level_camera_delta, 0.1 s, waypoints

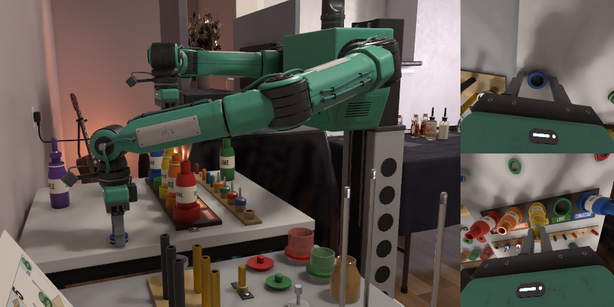R -177 168 1151, 0 100 0, -34 0 94, 13. L -252 354 861, 0 100 0, -34 0 94, 58. Base. Camera 368, 0 20 98, 100 1 0

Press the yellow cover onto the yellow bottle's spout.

R500520501500499500487 L500498501500501500500 B500500500
